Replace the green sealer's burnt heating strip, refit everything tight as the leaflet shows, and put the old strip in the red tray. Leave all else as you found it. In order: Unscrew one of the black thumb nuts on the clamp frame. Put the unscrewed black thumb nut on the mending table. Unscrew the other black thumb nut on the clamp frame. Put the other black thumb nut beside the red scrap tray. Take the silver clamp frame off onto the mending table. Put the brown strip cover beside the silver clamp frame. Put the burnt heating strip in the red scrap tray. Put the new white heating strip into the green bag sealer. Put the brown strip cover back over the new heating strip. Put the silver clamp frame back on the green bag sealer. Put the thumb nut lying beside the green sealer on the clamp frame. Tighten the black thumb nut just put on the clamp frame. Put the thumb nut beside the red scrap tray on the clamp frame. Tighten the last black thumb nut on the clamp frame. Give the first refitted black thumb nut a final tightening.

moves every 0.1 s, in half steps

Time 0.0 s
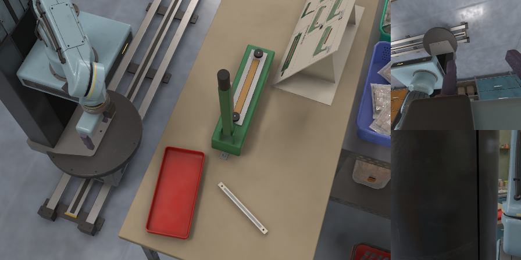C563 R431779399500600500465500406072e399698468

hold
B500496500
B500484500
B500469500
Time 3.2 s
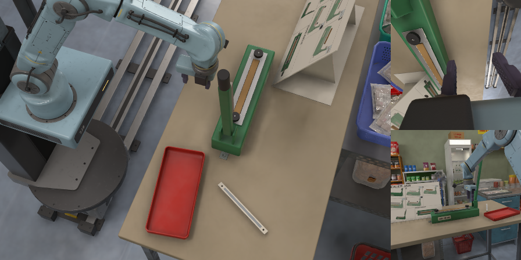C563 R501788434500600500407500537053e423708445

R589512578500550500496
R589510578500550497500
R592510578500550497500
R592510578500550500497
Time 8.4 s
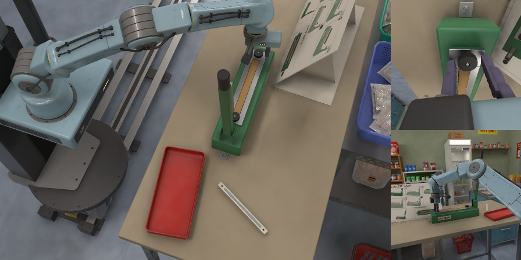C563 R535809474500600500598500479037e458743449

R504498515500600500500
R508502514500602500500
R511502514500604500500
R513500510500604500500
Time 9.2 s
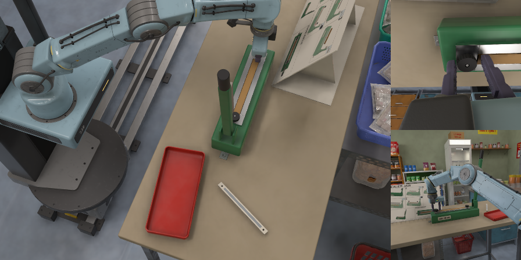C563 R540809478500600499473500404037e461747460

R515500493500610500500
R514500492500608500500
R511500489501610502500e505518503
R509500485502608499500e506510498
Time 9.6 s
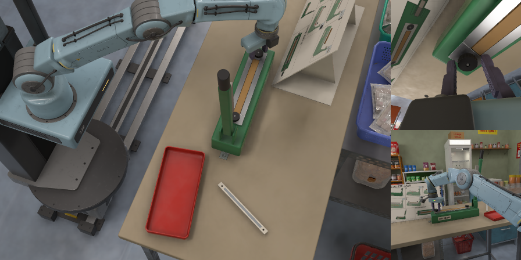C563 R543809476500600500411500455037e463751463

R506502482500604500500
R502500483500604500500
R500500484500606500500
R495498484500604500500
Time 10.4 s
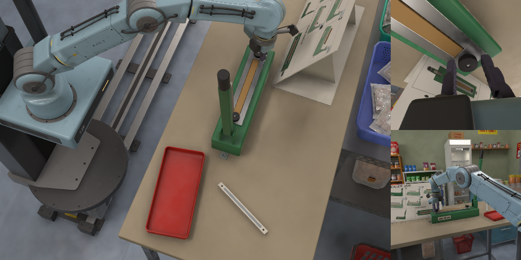C563 R541809470500600500453500588035e460747466

R494500502500532500485
R499500506500480500500
R508498504500432500500
R509498505500404500500
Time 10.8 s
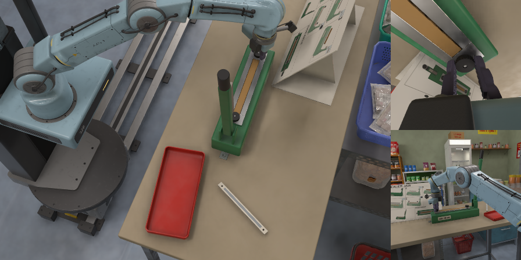C563 R541809471500600500432500573027e460747466

R509498508499396498494
R506498511499394498500
R503498510500396500500
R500498510500396500500
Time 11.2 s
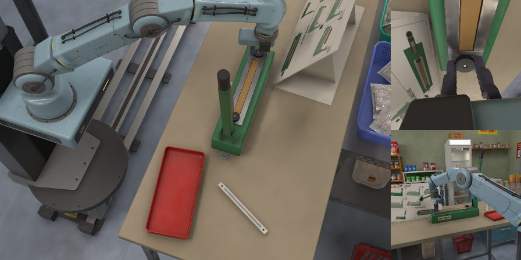C563 R542809474500600500400500502027e462749464

R497498510500394500500
R495498509500394500500
R492498509500392500500e499494483
R491498507500394500500e498492481
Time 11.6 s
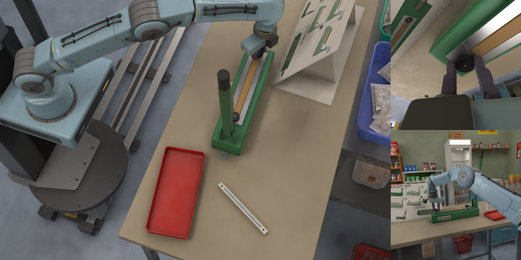C563 R541809476500600500430500428027e462749461

R489498506500396500500e495490484
R487498503499394498500
R487498500500394500500
R488498497500396500500
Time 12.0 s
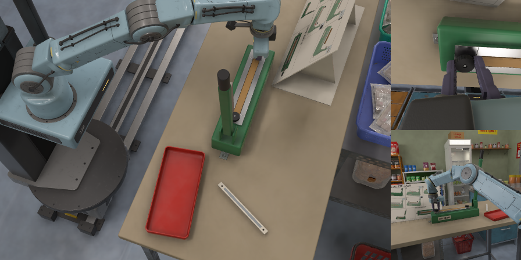C563 R539809477500600500503500400027e461747458

R486498495500396500500
R488498491499394498500
R490498490499396498500
R490498487499396498500
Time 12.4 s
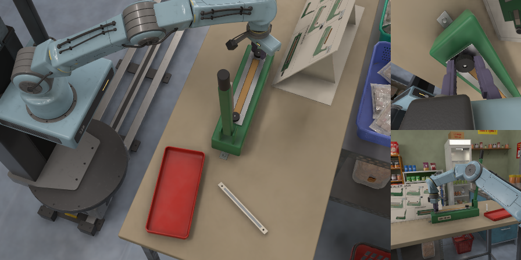C563 R537809476500600500574500433027e460745453

R492498486497396500500
R496498485497398500500
R498498484499400498500e502502473
R499498486500416500500e502504476
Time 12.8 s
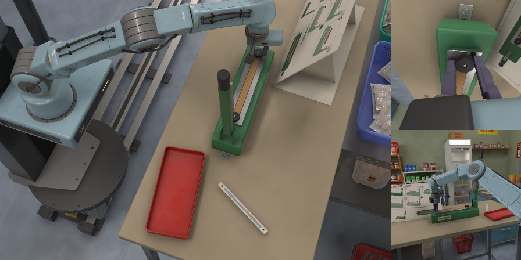C563 R536809474500600500600500503027e459744449

R501498492500454500500e500504487
R501498494
hold
hold
R496498495499502498510
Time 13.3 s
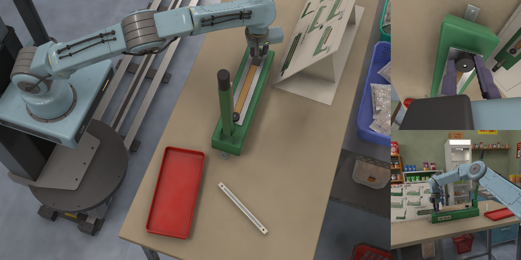C563 R536809473500600500599500516027e460745447

R492496496500508500500
R492498503500542500500
R497502512500580500500
R501500517500596500500
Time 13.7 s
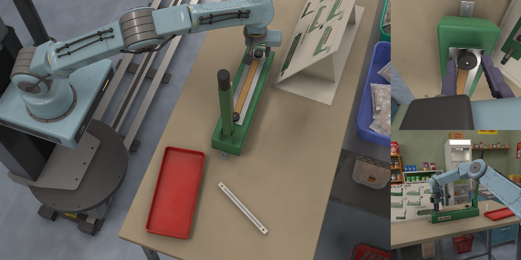C563 R535809473500600500600500494037e459743448

R505498516500600500500
R508500514500602500500
R511502511500604500500
R513500510500606500500
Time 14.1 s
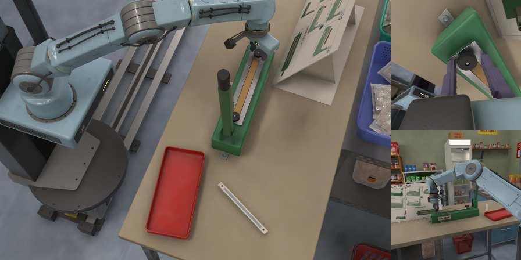C563 R536809477500600500559499419037e459744454

R516500508501606502500
R518500504501610502500e510522520
R517502499500610500500e510520515
R516500495500610500500e510518515
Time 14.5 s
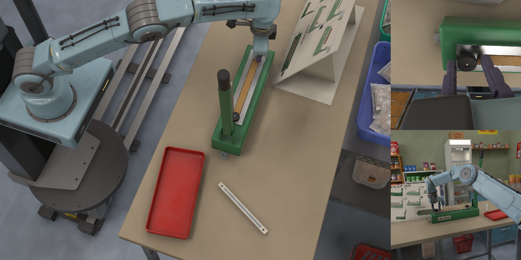C563 R540809478500600500491500400037e461747459

R515500493500612500500
R514502489500610500500
R511500489500608500500
R509500485500608500500
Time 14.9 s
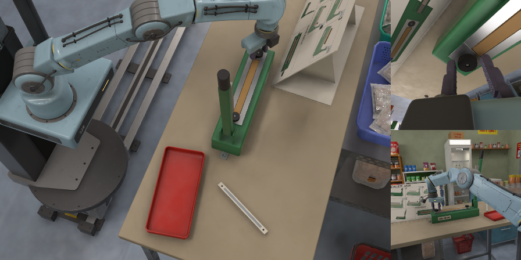C563 R543809476500600500419500441037e463751462

R505500483500606500500
R502500483500606500500
R498500484502604499500
R495500484502602499500
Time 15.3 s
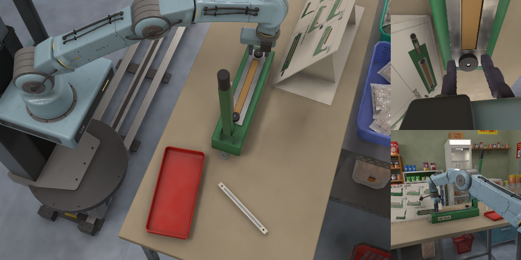C563 R543809472500600499404500527037e462751464

R492500486500602500500
R490500490500600500500
R487500493500598500493e488480504
R489498499500566500500
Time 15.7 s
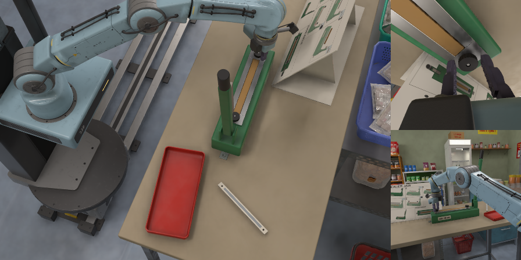C563 R541809470500600499450500586035e460747465

R495500504500524500488
R502500506500470500500
R508500504500424500500
R508500507500402500500
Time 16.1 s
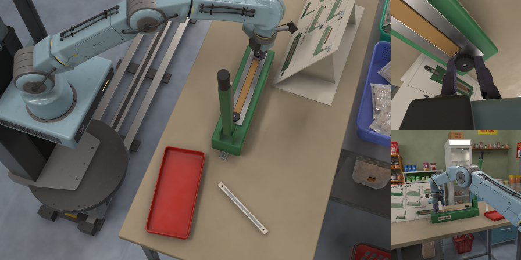C563 R541809471500600499436500577027e460747465

R506500508500398500494
R505500509500398500500
R503500510500396500500
R500500510500394500500
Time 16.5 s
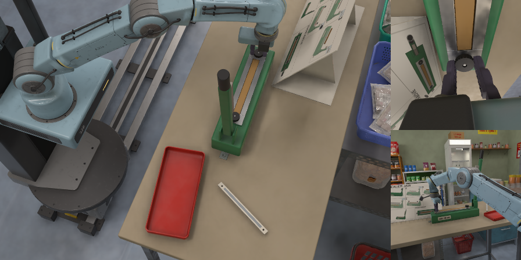C563 R542809473500600500400500510026e462749463

R497500510500394500500
R495500509500396500500
R493500508500394500500
R492498506500394500500
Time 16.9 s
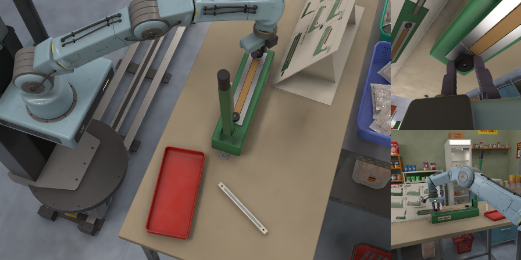C563 R542809476500600500424500435026e462749461

R489498506500392500500
R488498501500394500500
R487498500500396500500e496488475
R488498497500396500500
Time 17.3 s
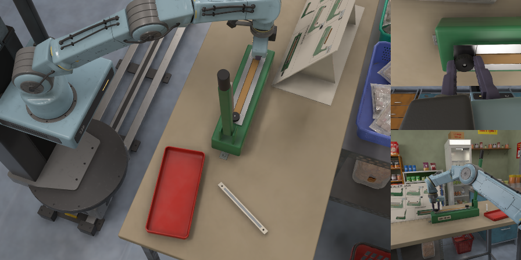C563 R539809477500600500495500400026e461747458

R488498494500394500500
R489498493500394500500
R490498490499396498500
R491498489499396498500
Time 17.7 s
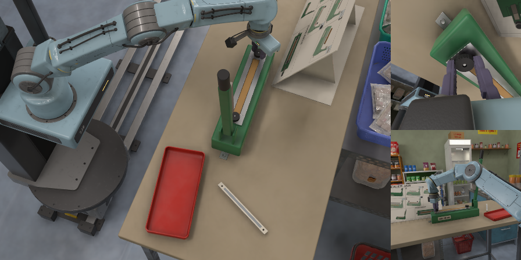C563 R537809476500600500569500428026e460745453

R493498488500398500500
R496498485500400500500
R499498486500398500500
R497498487499420498500
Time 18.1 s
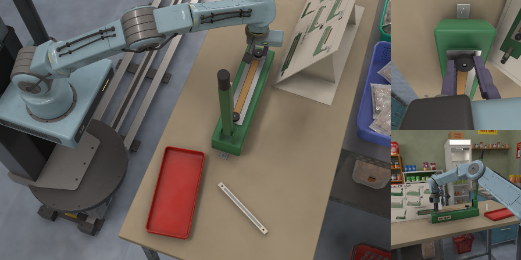C563 R536809474500600500600500497026e460744449

R494498492499460498500e496496482
R490498497500508500511
R491498505501556502500
R497498512500588500500
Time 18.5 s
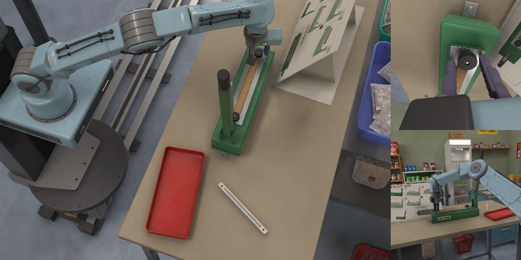C563 R534808473500600500600500495038e459743447

R504502518500598500500
R505500516500602500500
R510500513500604500500
R513500510500604500500
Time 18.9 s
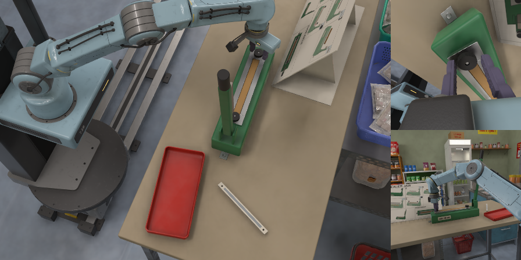C563 R536809477500600500569500427037e459743453

R515500509500606500500
R516500508500610500500e509518521
R517502502500610500500
R516502498501610502500
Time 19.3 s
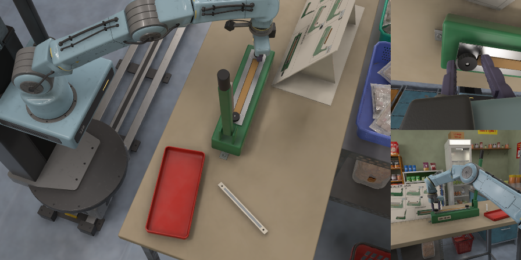C563 R539809478500600500493500400037e461747458

R516500495500610500500
R515500490500610500500
R513500487500610500500
R510500487500608500500
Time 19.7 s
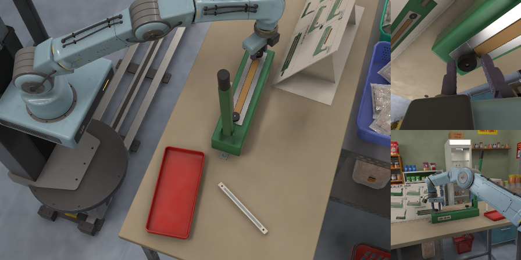C563 R543809476500600499420500439037e462751462

R507500487500606500500
R503500485502606499500
R499500483502606499500
R496500482500602500500
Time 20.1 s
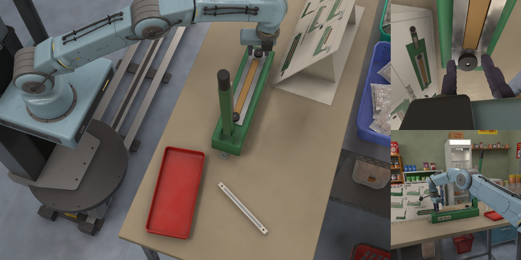C563 R543808473500600500400500506037e462751464

R495502484501602502500e496490498
R491500489500600500500e492484499
R488498491500600500500
R488500497500588500500
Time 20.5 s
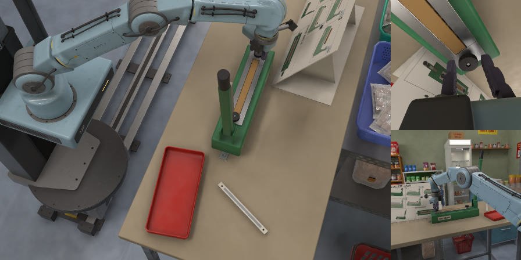C563 R542809470500600499441500581037e461748464

R492500496502550499500
hold
hold
hold
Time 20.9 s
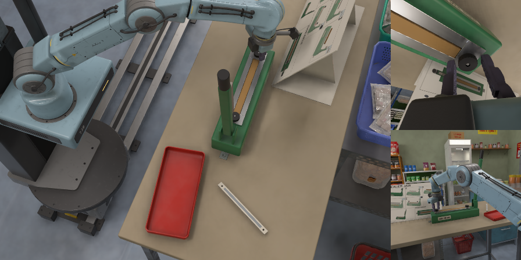C563 R541808470500600500460500592037e460746465

R501502504498500501493
R501504507498492501485
R502504509500456500500
R505500506500418500500
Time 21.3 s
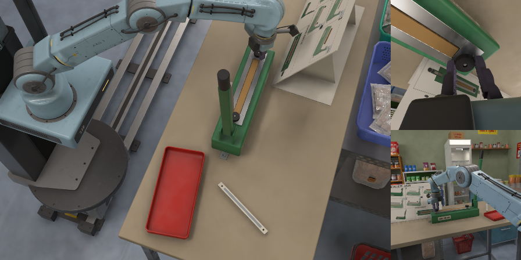C563 R541809471500600500447500585027e460747465

R506500508500402500500
R506500508500396500500
R505500509500398500494
R502500509500396500500
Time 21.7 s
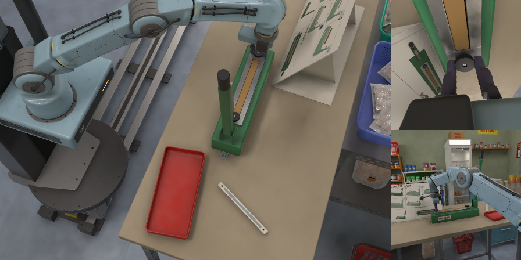C563 R542809473500600500403500525027e462749463

R500500510500394500500
R497500510498394501500
R496500508498394501500
R493500508500394500500
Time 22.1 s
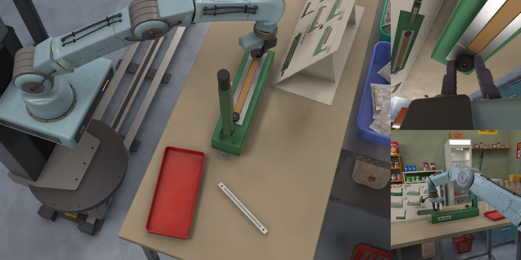C563 R542809476500600500415500447027e462749462

R492500506500394500500
R491500505500394500500
R491500502500396500500e496492478
R490500500500394500500
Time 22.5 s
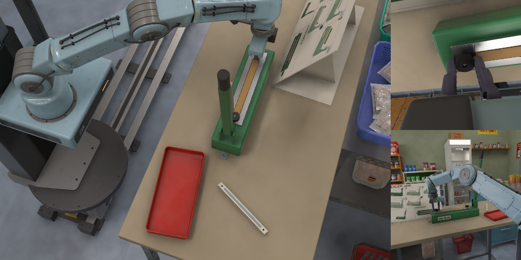C563 R540809477499600500479500402027e461747458

R490500497500392500500
R491500495500394500500
R492500493500396500500
R493500491502394499500
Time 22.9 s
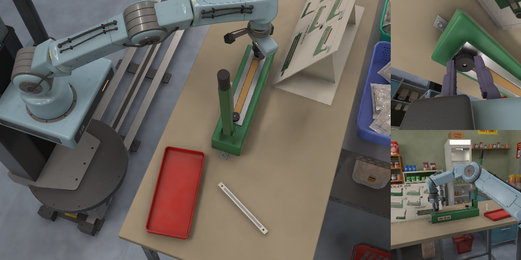C563 R537809476499600499557500417027e460745454

R494498489502396499500
R497498490500398500500
R499498488500398500500
R499498488502398499500e502504473
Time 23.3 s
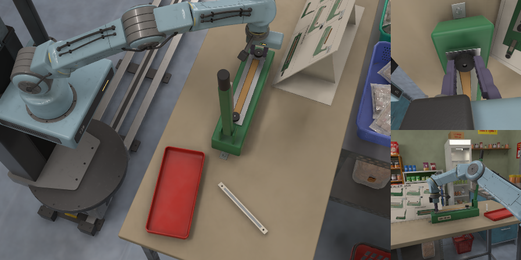C563 R536809474499600499598501482027e460745450

R498498491502426499500e500502477
R495498497500468500510e497496487
R492498503500520500500
R492498509500566500500
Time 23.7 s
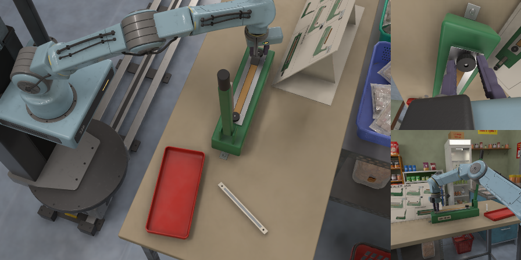C563 R535809473500600500600500507036e459744447

R498502514500590500500
R505502516500598500500
R508500514500600500500
R510500513500602500500
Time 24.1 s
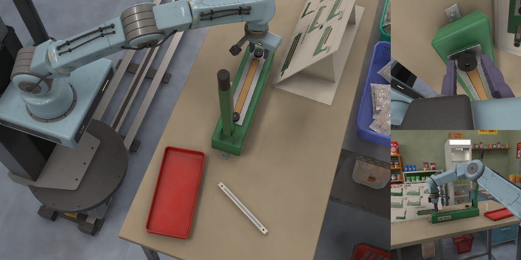C563 R536809476500600500580500440037e459744452

R513500510500606500500
R515500509500608500500
R515500506500608500500
R517500502500608500500
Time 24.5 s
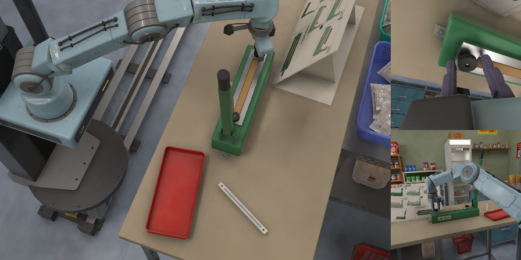C563 R539809478500600500511500401037e460746458

R518500496500612500500e512522516
R516502495500610500500e510522513
R514502489500610500500e509518511
R511500489500608500500
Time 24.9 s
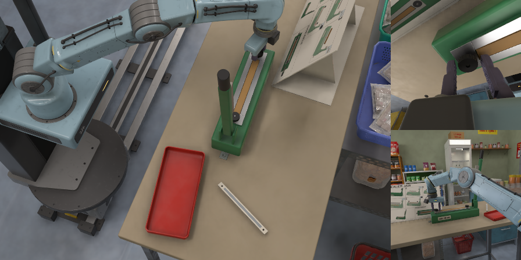C563 R542809477500600500432500427037e462750461

R509500485500606500500
R508500484500606500500
R505500483500608500500
R500500484500604500500
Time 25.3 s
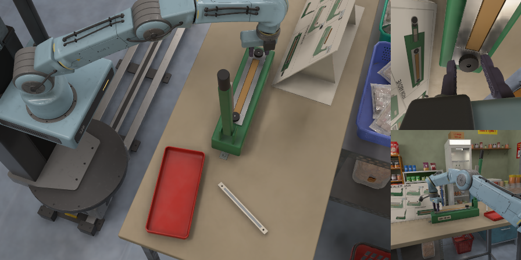C563 R544809474500600499400500499037e463752463

R496500485500604500500
R492500483500602500500
R490500487500600500500
R487500493500602500500
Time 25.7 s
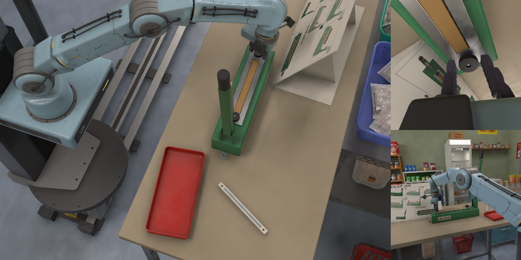C563 R542809470500600499429500570037e462749464

R488500497500580500493e487480503
R493498501500540500500
R500498503502492499489
R503500508500440500500
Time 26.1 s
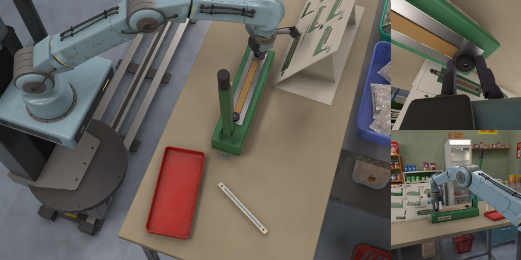C563 R541809471500600500455500589028e460747465

R508500507500408500500
R506500508500398500500
R505500509500398500494
R503500510500398500500
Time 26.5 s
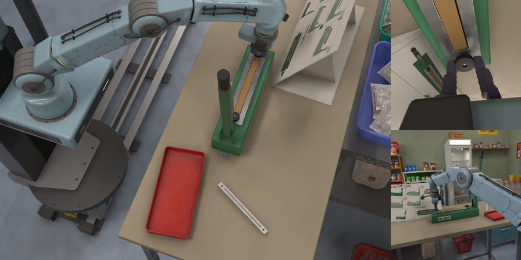C563 R542809472500600500411500545027e462749463

R500500510500396500500
R499500511500394500500
R497500510500394500500
R495500509500394500500
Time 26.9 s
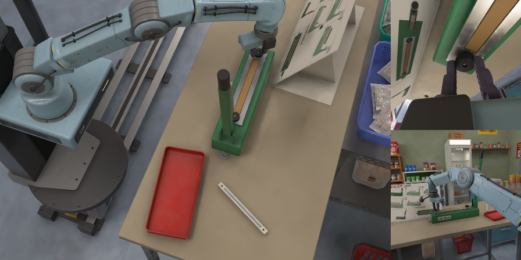C563 R542809475500600500409500458027e462750462

R493500508500394500500
R492500506500394500500
R490500503500394500500
R488500501500394500500e496490478
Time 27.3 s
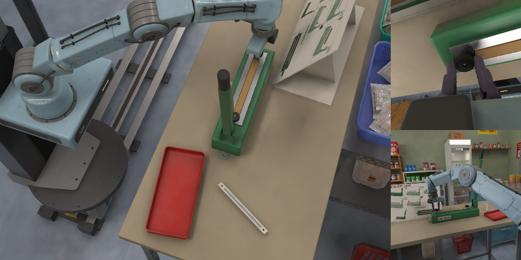C563 R540809477500600500468500405027e461748459

R489500499500394500500e496490475
R490500497500392500500e496490475
R491500495500394500500e496490478
R491500492500394500500e496492478
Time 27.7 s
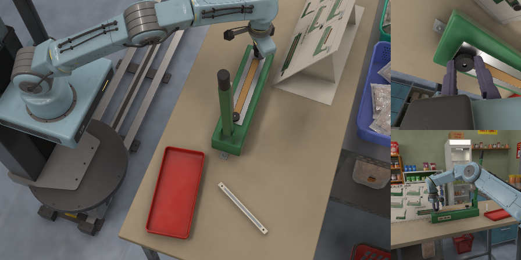C563 R537809477500600500546500411027e460745454

R493500491500394500500e497496477
R494498489500396500500
R497498490500398500500
R499498488500398500500
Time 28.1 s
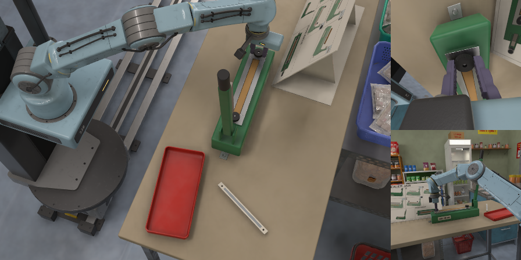C563 R536809475500600499596500471027e460745449

R500498490500406500500
R501498494500444500500
R500498497500482500500
hold
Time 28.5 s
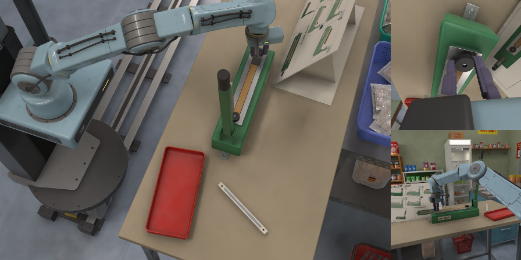C563 R536809473500600499599500515027e460745447

R500498500500500500500
R500498500500500500510
R497498500
R493500501500506500500
